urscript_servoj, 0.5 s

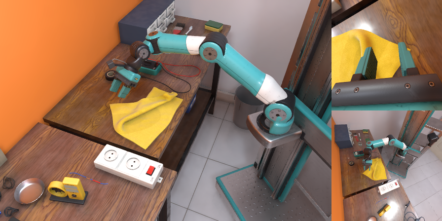R joints 44 50 57 -52 38 156, 802 -405 859, 63 25 -73, 42 -91 5, 41. Torso joints 444. Camera 950 509 1632, -26 -67 -70, -93 37 -1
servoj([0.7656, 0.8680, 0.9943, -0.9105, 0.6669, 2.7256])
rq_move(143)
set_torso([0.444])

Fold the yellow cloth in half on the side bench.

servoj([0.7695, 1.1077, 0.7562, -0.9275, 0.6672, 2.7977])
rq_move(142)
